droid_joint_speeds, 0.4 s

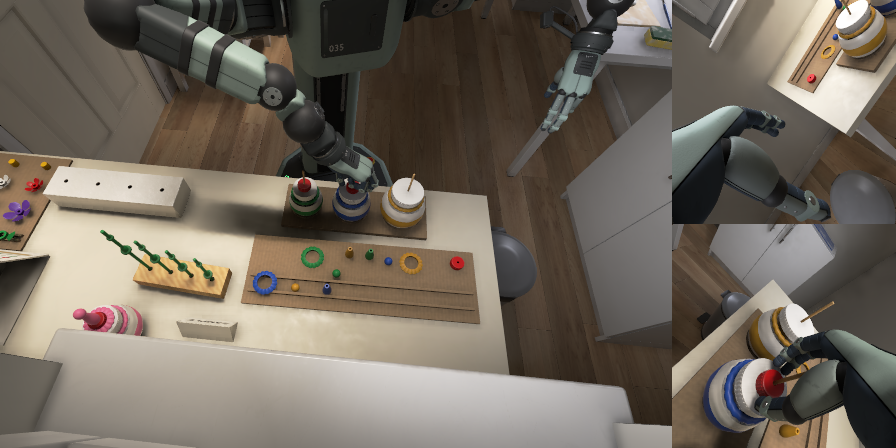R joints 128 40 52 123 30 -7 -69, 423 -72 867, -2 -1 -100, 43 90 -2, 35, tips 12 15 105, 20 63 105, 6 64 105, -8 34 55. L joints 160 87 54 119 79 -17 -82, 400 351 960, 1 0 -100, -86 51 0, 81, tips 13 11 103, 20 -89 104, 5 -90 105, -9 -34 56. Torso joints 618. Base. Camera 817 -226 1478, -45 14 -88, 25 97 2

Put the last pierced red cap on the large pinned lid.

[0.49, 0.28, 0.03, 0.06, 0.25, -0.39, 0.15, 0.44, 0.000, -0.013, 0.000, 0.002, 0.011, 0.000, -0.002, 0.011, 0.000, 0.000, 0.000, 0.000, -0.75, -0.49, 0.07, -0.10, -0.78, 0.13, 0.11, 0.33, 0.000, -0.040, 0.002, 0.000, 0.037, 0.001, 0.001, 0.034, 0.000, 0.000, 0.000, 0.000, -0.001, 0.000, 0.000, 0.000]
